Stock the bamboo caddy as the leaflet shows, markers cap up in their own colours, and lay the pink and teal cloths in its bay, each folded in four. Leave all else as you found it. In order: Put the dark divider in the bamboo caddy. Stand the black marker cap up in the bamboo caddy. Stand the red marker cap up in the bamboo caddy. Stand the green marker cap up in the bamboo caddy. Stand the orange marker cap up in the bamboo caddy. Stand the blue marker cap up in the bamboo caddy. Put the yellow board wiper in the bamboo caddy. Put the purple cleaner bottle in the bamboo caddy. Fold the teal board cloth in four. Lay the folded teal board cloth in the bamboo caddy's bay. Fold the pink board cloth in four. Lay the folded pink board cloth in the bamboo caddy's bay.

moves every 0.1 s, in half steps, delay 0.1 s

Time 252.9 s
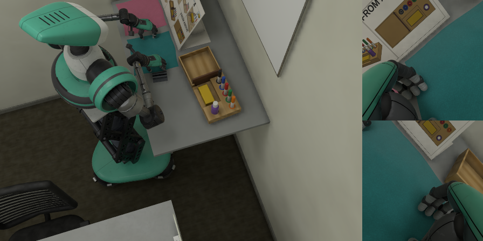C566 R446936528500600501584500554045t515517624i521577626m504577625r487578622l472580609e449891431 L435936579501600501402501479045t515484624i521423626m504423625r487423621l472420609e329875560

R501508502496502501500i500494500m500495500r500495500 L498508501498498504500l500506500
R501508502t500506500i500493500m500495500r500495500l500496500 Lt500495500i500506500m500505500r500505500l501506500
R500506500t500505500i500494500m500495500r500495500l500496500 Lt500496500i500506500m500505500r500505500l501506500
R497506500t500504500i500494500m500495500r500495500l500496500 Lt500496500i500506500m500505500l500505500
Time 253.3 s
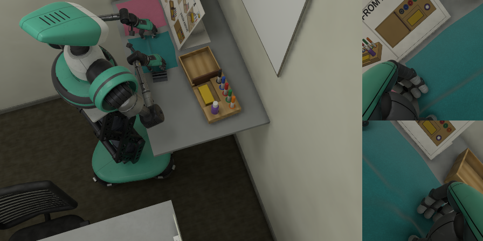C566 R446936529500600500585500553036t515521624i521572626m504572625r487572622l472576609e448891432 L435936579500600500402500479036t515479624i521428626m504428625r487428621l472427609e330875560

Rt500505500i500493500m500495500r500495500l500495500 L494506499t500495500i500506500m500505500r500505500l500505500
R500506500t500505500i500494500m500495500r500495500l500495500 Lt500495500i500506500m500505500r500505500l500505500
R500506500t500505500i500494500m500495500r500495500l500495500 Lt500495500i500506500m500505500l500505500
R500506500t500505500i500493500m500495500r500495500l500494500 L498508501t500495500i500506500m500505500r500505500l500504500
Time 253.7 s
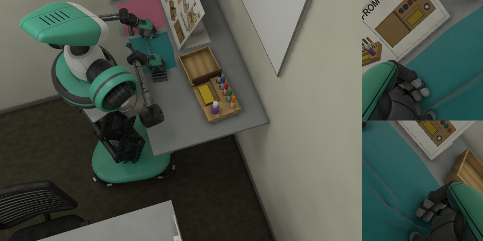C566 R446936529500600500585500553023t515527625i521565626m504565625r487565622l472569610e448891433 L435936579500600500402500479023t515474625i521436626m504435625r487435621l472435609e330875560

R500506500t500505500i500494500m500495500r500495500l500494500 Lt500495500i500506500m500505500r500505500l500504500
Rt500505500i500493500m500495500r500495500l501494500 Lt500495500i500506500m500505500r500505500l500504500
Rt500505500i500493500m500495500r500495500l501494500 L496506501t500494500i500506500m500505500r500505500l500504500
Rt500506500i500493500m500495500r500495500l500494500 Lt500494500i500506500m500505500r500505500l500504500
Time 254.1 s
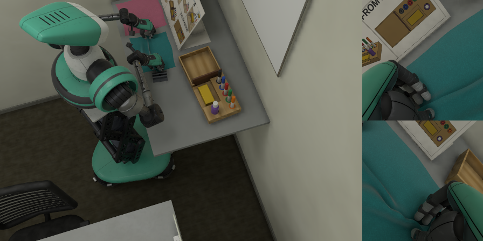C566 R446936529500600500585500553012t515532625i521559626m504560625r487560622l472563610e448891433 L435936579500600500402500478013t515469625i521442626m504440625r487440621l472439609e330875560

Rt500506500i500492499m500495500r500495500l500494500 Lt500493499i500506499m500505500r500505500l500504500
Rt500506500i500492498m500495500r500495500l500494500 Lt500493499i500507499m500505500r500505500l500505500
Rt500507500m500494500r500494500l500494500 Lt500494500i500506499m500505500r500505500l500505500
Rt500502499m500494499r500494500l500494500 L498508501t500494500m500505500r500505500l501505500
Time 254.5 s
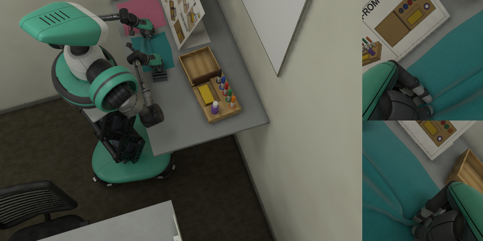C566 R446936529499600500585501553001t515536625i521552626m504554626r487553622l472554610e448891433 L435936579499600500402499479001t515464625i521448626m504447625r487447622l472445609e330875560

Ri500497499m500493499r500495500 Lt500498499m500505500r500505500l501505500
Rt502520493i499489496m500494497 Lt500494498i500503499m500501499r500504500
Rt504536484i498481492m501491495 Lt502478492i499511495m500504497
Rt506548473i497475487m501489492 Lt504463483i497519491m500507495l500501500
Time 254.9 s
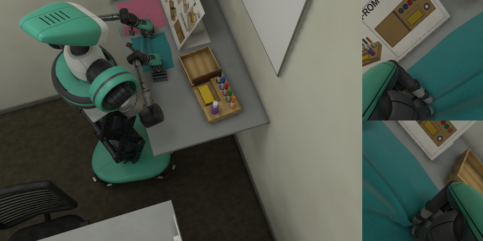C566 R446936529499600499585501553000t515536625i521550626m504551626r487547622l472549610e448891433 L435936579499600500402499479000t515464625i522450626m504450625r487452622l473451609e330875560

Lt507453473i496524487m501511493
Lm501511494
hold
hold
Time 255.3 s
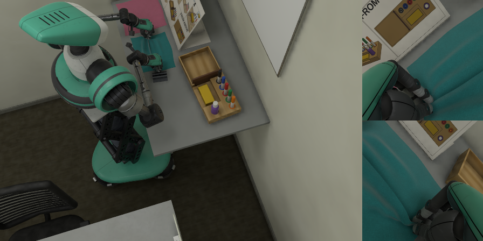C566 R445936529499600499585501553000t515540625i521551626m503551625r487547622l472549610e448891433 L435936579499600500402499479000t515461625i522449626m503450625r487453622l473451609e330875560

Ri497473486 Li496526486
R503502500 L498504501t507458475
R503494500 L498496501
R503482500 L498484501t507458475i496527486
R503468500502500499500 L500470503499502498500
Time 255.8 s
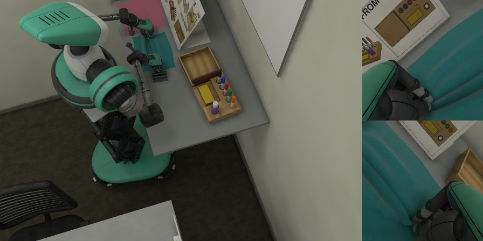C566 R445936529499600499585501553000t515540625i521552626m503551625r487547622l472549610e448891433 L435936579499600500402499479000t514458624i522448626m502451624r487453622l473451609e330875560

R502464499 L498464501
R500468497 L498468501m503510495
R500480497 L498478501
R500490500
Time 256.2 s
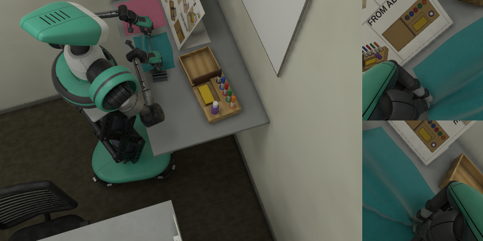C566 R446929529500600500585500553000t515540625i521552626m503551625r487547622l472549610e449890433 L435930580500600499402500480000t514454623i522448626m502451624r487453622l473451609e328873562

hold
R500500500
hold
L500498500
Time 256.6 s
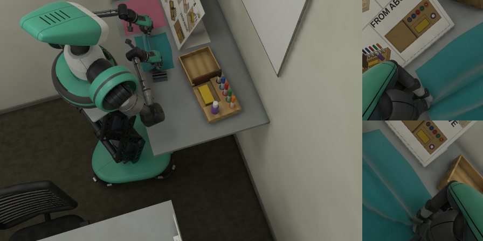C566 R446928529500600500585500553000t515540625i521552626m503551625r487547622l472549610e449890433 L435928580500600499402500479000t514454623i522448626m502451625r487453622l473451609e328872562

R499496498 L500494500
R500490500 L500488500
R500480500 L500480500
R500472500 L500472500
R500464500 L498464501
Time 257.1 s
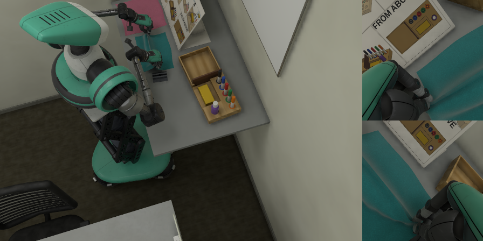C566 R446926529500600500585500553000t515540625i521552626m503551625r487547622l472549610e449890434 L435926580500600499402500479000t514454623i522448626m502451625r487453622l473451609e328872563

R498458501 L497458502
R492454503500498500500e507494515 L491454502502498499500
R485454504e506494521 L484454505
R479454506499498498500 L474456506500498500500
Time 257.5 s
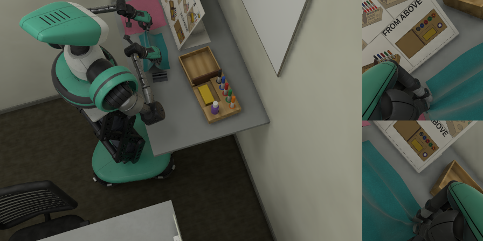C566 R445918529500600500585500553000t515540625i521552626m503551625r487547622l472549610e449890436 L434918580500600500402500479000t514454623i522448626m502451625r487453622l473451609e326869565

R472458510499496498500 L466458509500496500500
R466462512500496500500 L460462511500496500500
R465470510500496500500 L458470511500496500500
R465480510 L459480510498496501500
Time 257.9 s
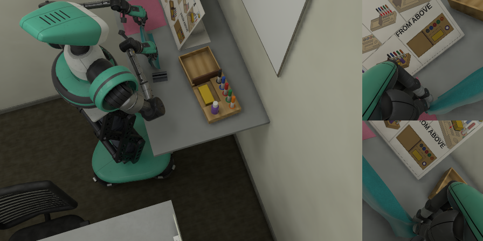C566 R440910531500600500583500555000t515540625i521552626m503551625r487547622l472549610e449889441 L428910581501600500403501477000t514454623i522448626m502451625r487453622l473451609e320862567

R466488512500496500500 L459488510
R469494509 L463494509500496500500
R473496508500496500500 L468498508e471474492
R479498506 L475498504e480486491
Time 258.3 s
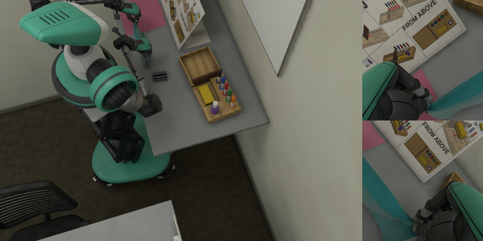C566 R433907533500600500582500557000t515540625i521552626m503551625r487547622l472549610e446889446 L420907583500600500403500475000t514454623i522447626m502451625r487453622l473451609e312853567

R485498504 L483498504
L491498502
hold
hold
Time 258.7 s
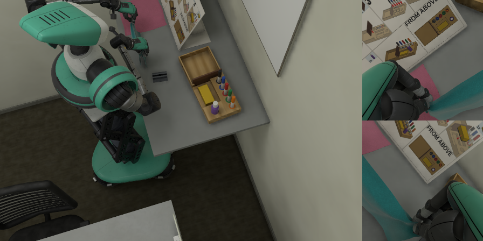C566 R430907534501600500581500558000t515540625i521552626m503551625r487547622l472549610e444889447 L416907584501600500403501474000t514454623i522447626m502451625r487453622l473451609e309850566

R500500500
L498500501
hold
hold
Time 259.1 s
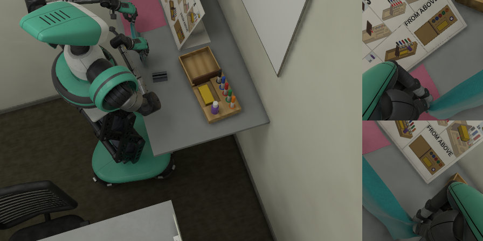C566 R430907534501600500582500558000t515540625i521552626m503551625r487547622l472549610e444889447 L416907584501600500403501474000t514454623i522447626m502451625r487453622l473451609e309850566

hold
hold
hold
hold
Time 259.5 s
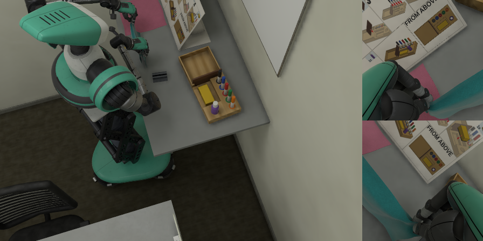C566 R430907534501600500581500558000t515540625i521552626m503551625r487547622l472549610e444889447 L416907584500600500403500474000t514454623i522447626m502451625r487453622l473451609e309850566

hold
R503504500 L503504500
R506510501 L506508501500498500500
R508516501 L510516503
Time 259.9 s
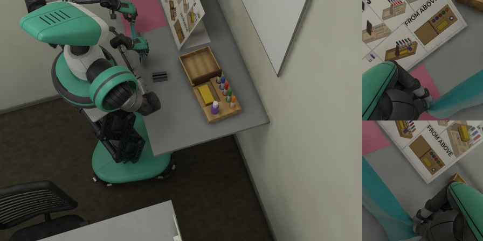C566 R430907534501600500581500558000t515540625i521552626m503551625r487547622l472549610e444889447 L416907584500600500403500474000t514454623i522447626m502451625r487453622l473451609e309850566

R511522501 L511522504
R518530503 L517530505
R521536504 L519534505
R525538506 L526536507501500502500
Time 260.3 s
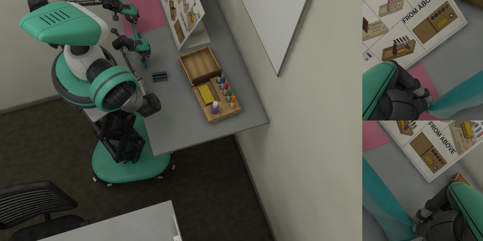C566 R432911535501600500582500558000t515540625i521552626m503551625r487547622l472549610e445890446 L418911585500600500404500473000t514454623i522447626m502451625r487453622l473451609e312854566

R528538506 L529538508
R532536508 L532536508
R533534509e518494491 L532534508
R536532510 L534530511
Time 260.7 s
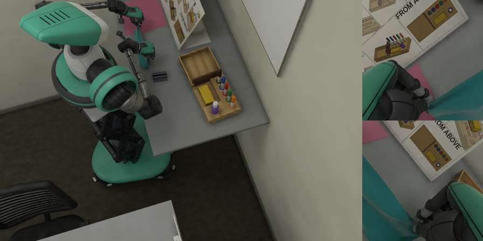C566 R438919536500600499582500558000t515540625i521552626m503551625r487547622l472549610e446890443 L424919586499600500404499473000t514454623i522447626m502450625r487453622l473451609e318862565

R537532508500498500500 L537530511
R539530510 L539530510
R539530510 L537530508
R540528509 L537528508
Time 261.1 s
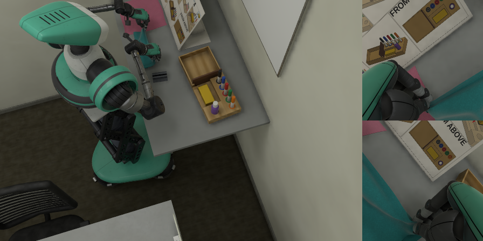C566 R445925538500600499581500558000t515540625i521552626m503551625r487547622l472549610e449889442 L431925588499600500404499473000t514454623i522447626m502450625r487453622l473451609e326869564

R539528510 L539528510
R539526510 L539524510
R537524511 L537522511
R533518509 L532518511
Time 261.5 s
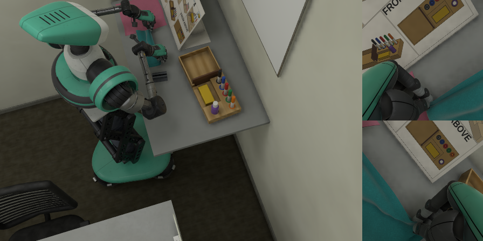C566 R453931541500600499581500558000t515540625i521552626m503551625r487547622l472549610e451888442 L439931590499600500404499473000t514454623i522447626m502450625r487453622l473451609e335874563

R526514507 L525514508
R521508504 L518508506
R514506502 L512506503
L507504502
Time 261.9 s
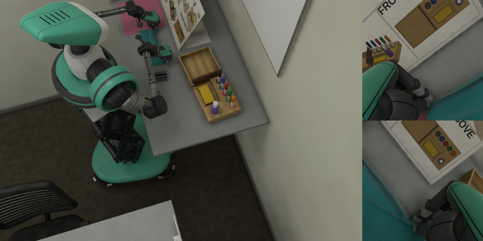C566 R458934542500600500581500558000t515540625i521552626m503551625r487547622l472549610e452887442 L444934592500600500404499473000t514454623i522447626m502450625r487453622l473451609e341877562

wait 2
R500500500
hold
Rt506539478i497477488m501491494r500502500l500502500 Lt507468480i496524488m503508495r500498500l499498500
Rt503519491i499493496m501502498r499511501l499507501 Lt504488493i498505497m502498498r500491501l498492501
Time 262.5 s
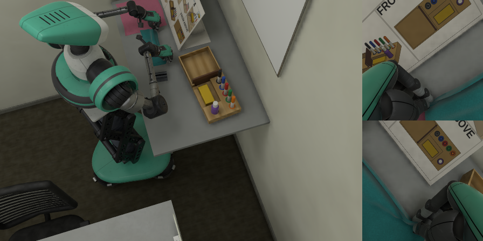C566 R459935542500600500581500558000t515540625i521552626m503551625r487547622l472549610e452887442 L445935592500600500404500473000t514454623i522447626m502450625r487453622l473451609e342877562

Rt500492499i500511500m501513500r500516500l499519500 Lt502514500i499489499m501486500r499482501l499481501
Rt500482500i499517500m501517500r500517500 Lt501524502i499484499m500483500r500481500l500479500
Rt500478501i499519499m501518501r501510499l501515499 Lt501527503i498482499m501482501r501486500l501486499
Rt500485501i499511499m500509500r500509500l501508499 Lt500516502i499489500m501489501r501492499l501493499
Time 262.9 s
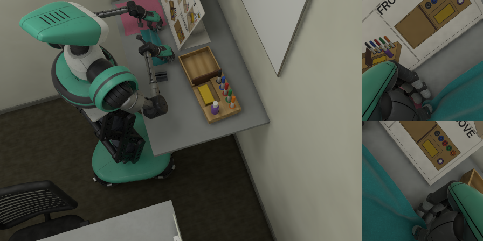C566 R459935542500600500581500558019t515531624i521565626m504565625r487564622l471567610e452887442 L445935592500600500404500473018t515468624i521435625m503436625r487435622l471432610e342877562

Rt500496500i500503499 Lt500505500i500497500m501496501l501497500
Ri500498500m500499500r500504500 Lt500499500l501498500
L502498499i500502500m500501500
R503498500i500499500 Li500501500
R506498501 L506498501
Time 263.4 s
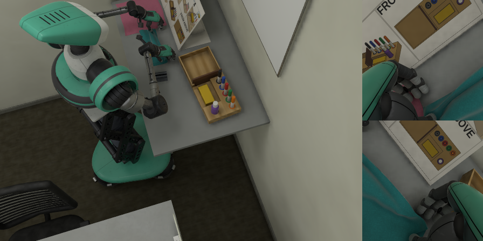C566 R459935542500600500581500558033t515523624i521571625m504571625r487571622l472573609e452887442 L445935592500600500404500473033t515477624i521429625m504429626r488429621l472427609e342877562

R510498503 L510498503
R511498504 L512498503
R514498504 L514498504
R514498504 L512498503
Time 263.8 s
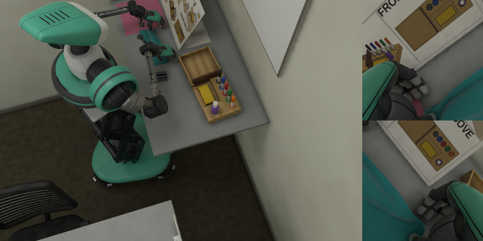C566 R461934543500600500581500558032t515523624i521570625m504570625r487571622l472573609e453887443 L447934593500600500404500473032t515477625i521430625m504429625r488429621l473427609e343877562

R514498504 L514496504
R512490503 L512490503
R512480503 L512480503
R511464501 L510466503
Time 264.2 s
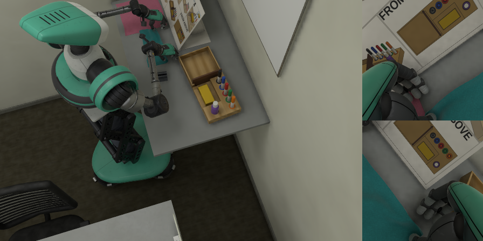C566 R463934544500600500581500558032t515523624i521570625m504570625r487571622l472573609e454886443 L450934594500600500404500473032t515477625i521430625m504429625r488429621l473427609e346877563

R510450503e517490505 L510450503
R507450502e518490506 L506448501
R504460502 L504460502
R503476500 L501476502
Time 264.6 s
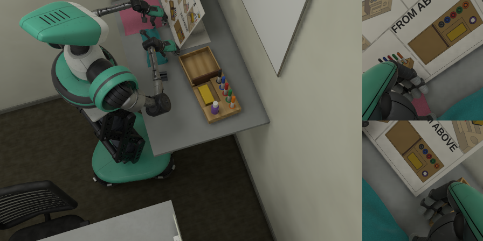C566 R465925544500600500581500558032t515523624i521570625m504570625r487571622l472573609e457885444 L451925594500600500404500473032t515477625i521430625m504429625r488429621l473427609e347876564

R500488500 L501488502
hold
hold
hold
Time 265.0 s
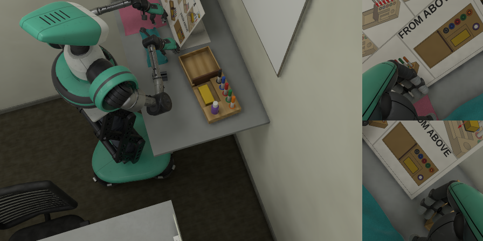C566 R465922544500600500581500559032t515523624i521570625m504570625r487571622l472573609e457884444 L452922594500600500404500473032t515477625i521430625m504429625r488429621l473427609e347875565

hold
R498500504500494500500t500498500i500502500m500502500r500502500l500502500 L495498497500506500500t500502500i500498500m500498500r500498500l500498500
R497500510500486500500 L491498495502514499500
R494498518500474500500 L484496490502526499500m500499500
R492498525501464502500 L479496486502536499500
R489498532501454502500 L471494482503548498500
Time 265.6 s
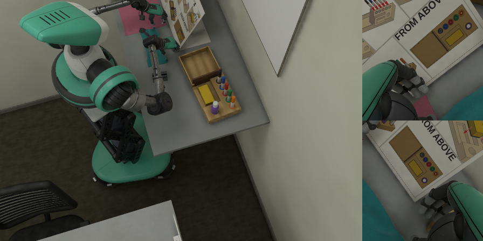C566 R465922546500600499575500566035t515521624i521572625m504572625r487573622l472574609e458884445 L450922593500600501402501482036t515479625i521428625m504427626r488427621l473425609e345874566

R487498536500448500500 L465494479503554498500
R486496540500444500500 L464492477503558498500
R484498541501442502500 L464492477502558499500
R486496540501442502500 L464492477502558499500
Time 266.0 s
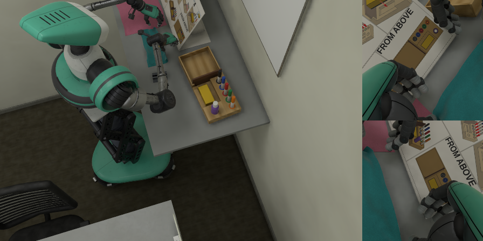C566 R462922553501600499549500587036t515521624i521572625m504572625r487573622l472574609e462880447 L444921589503600503402502517036t515479625i521428625m504428625r488427621l473425609e340870569

R486496540501442502500 L464494475500558497500
R486496540501442502500 L467496465502558496500
R486498540501442502500 L470498452503558498500
R487504536501448502500 L473500434502558499500
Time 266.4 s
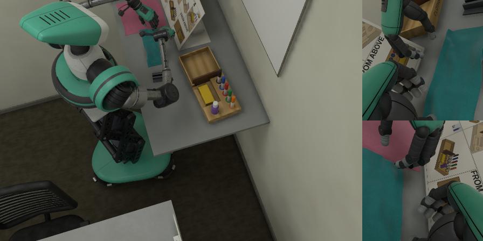C566 R459921561500600499511501599036t515521624i521572625m504572625r487573622l472574609e466875452 L437919584506600504416503555036t515479625i521428625m504428625r488427621l473425609e337867571

R487512531501454502500 L476504422502556499500
R491522520501466502500 L480514417502552499500
R493526513501478502500 L483522424502544499500
R497526505 L488528443502532499500
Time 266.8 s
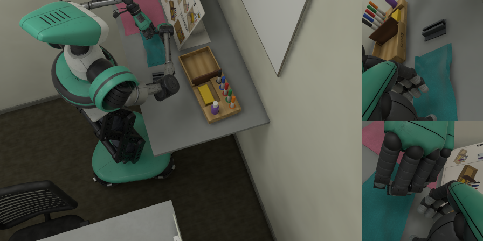C566 R457924567500600500479500598036t515521624i521572625m504572625r487573622l472574609e466871460 L432920569509599504443502582036t515479625i521428625m504428625r488427621l473425609e336867570

R498520501 L493530462500522500500
R500512500 L497528480
L499522493500504500500
L499512498
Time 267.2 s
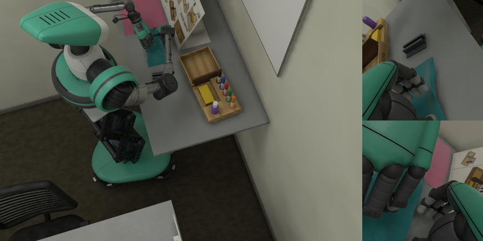C566 R457928568500600500475500597036t515521624i521572625m504572625r487573622l472574609e464871461 L431926561510599503458502591036t515479625i521428625m504428625r488427621l473425609e338870569

hold
L500500500
hold
hold
R496504498500498500500 L504502502
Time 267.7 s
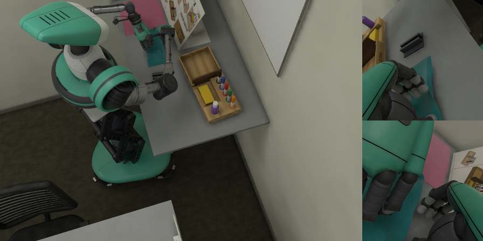C566 R457928568500600500475500597036t515521624i521572625m504572625r487573622l472574609e464871461 L431928561511599503458502591036t515479625i521428625m504428625r488427621l473425609e338870568

R490512497 L508510504
R485520497499498498500 L514520504500498500500
R482526497 L519526505
R483530498 L518530506500498500500
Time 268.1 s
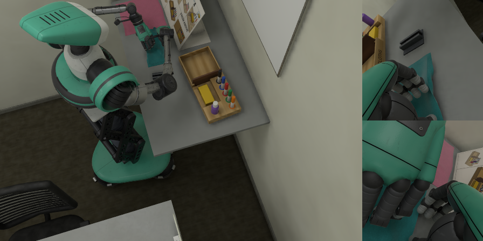C566 R455931568500600500474500597036t515521624i521572625m504572625r487573622l472574609e464872461 L432931561510599503458502591036t515479625i521428625m504428625r488427621l473425609e340871568

R490534497 L511532504
R496530498500498500500 L503530500
R499524498 L500524500
R500522497 L497520500
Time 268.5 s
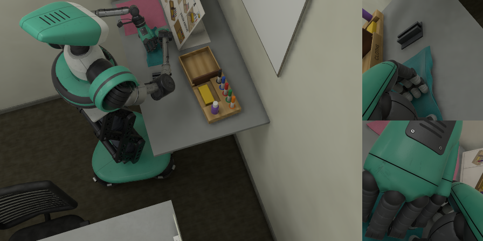C566 R453935568500600500473500596036t515521624i520571625m504572625r487573622l472574609e461873462 L435935562511599503457502590036t515479624i521428625m504428625r488427621l473425609e343874566

R500518497i501502501 L498514501
R502514499 L500510503
R502512499t501501501i501502501 L500508503
Rt501501501i501503501 L498508501t500499500
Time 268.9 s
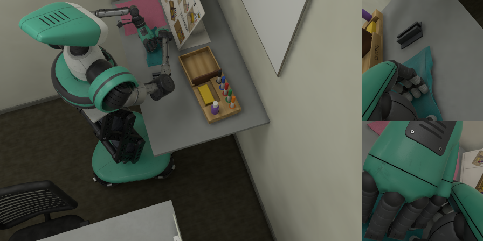C566 R453935568500600501473499596036t514520624i521571625m504572625r487573622l472574609e461873462 L435936562511599503457502590036t515479624i521429625m504428625r488427621l473425609e343874566

Lt500499500i500499500
R502512496t501502500i501504501
R500512497
Ri500504501 Li501499501
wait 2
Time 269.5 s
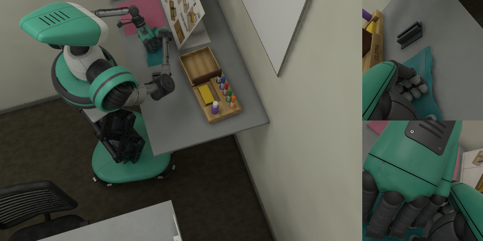C566 R453935568500600500473500596035t515521625i521571625m504572625r487573622l472574609e461873462 L435935562511599503457502590036t515479624i521428625m504428625r488427621l473425609e343874566

Rt501504500i500499500m500497500r500497500l500497500 Lt500497500i500502500m500503500r500502500l500503500
R500510497496502501500t500506500i500495500m500495500r500495500l500494500 Lt500495500i500505500m500505500r500505500l500505500
Ri500495500r500495500 L498506501500502503500i500506500m500505500
R502510499t500506500i500495500m500495500r500495500l501495500 Lt500495500m500505500r500505500l500505500
R503508498t500506500i500495500m500495500r500495500l501495500 Lt500496500i500506500m500505500r500505500l500505500
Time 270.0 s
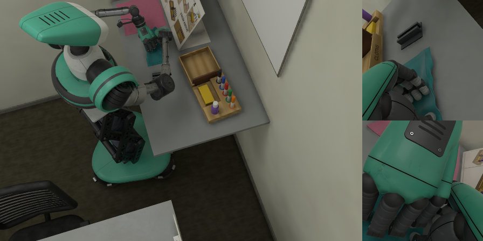C566 R453935568500600500474500596028t515526625i521569625m504568625r487568622l472569609e461873462 L435935562510599503457502590029t515476624i521432626m504432626r488431621l472429609e343874566

Rt500506500i500495500m500495500r500495500l500495500 Lt500496500i500506500m500505500r500505500l500505500
Rt500506500i500494500m500495500r500495500l500495500 Lt500496500i500506500m500506500r500505500l500505500
Rt500506500i500494500m500495500r500495500l500495500 Lt500495500i500506500m500506500r500505500l500505500
Rt500506499i500494500m500495500r500495500l500495500 Lt500495500i500506500m500506500r500505500l500505500
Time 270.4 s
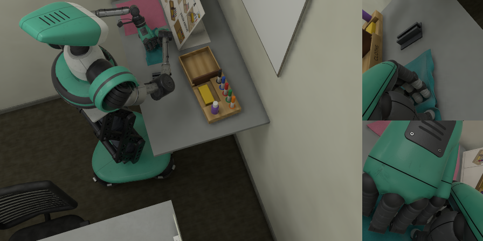C566 R453935568500600499474501597015t515532625i521563626m504562625r487562622l472563609e461873462 L435935562510599502458502591017t515471624i521438626m504439626r488438621l472436609e344874566

Rt500507499i500494500m500495500r500494500l500495500 Lt500495500i500506500m500506500r500505500l500505500
Rt500507500i500494500m500495500r500494500l500495500 L498506501t501495500i500507500m500506500r500505500l500505500
Rt500506500i500497500m500495500r500494500l500495500 Lt501494499i500507499m500506499r500505500l500505500
Rt500502499i500498499m500494500r500494500l500495500 Lt501493499i500502499m500507499r500505500l500506500
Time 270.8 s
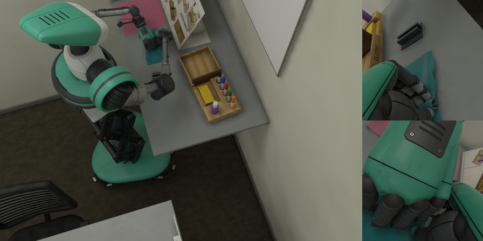C566 R453935568500600499474500597007t515535626i521558627m504556626r487555622l472556609e461873462 L435935562510599502458502591009t514468625i521443627m504445626r488444622l472442609e344874566

Rm500494500r500494500l500495500 Lt501497499m500507499r500505500l500506500
R502508499m500494499r500495500l500495500 L498506501t501496499i500504499m500502499r500506500l501506500
Rt500510497i500495498m500497498r500498500l501498500 Lt503481494i499513496m501504497r500505500
Rt502526490i499487495m500495496 Lt505466485i498521492m501508495
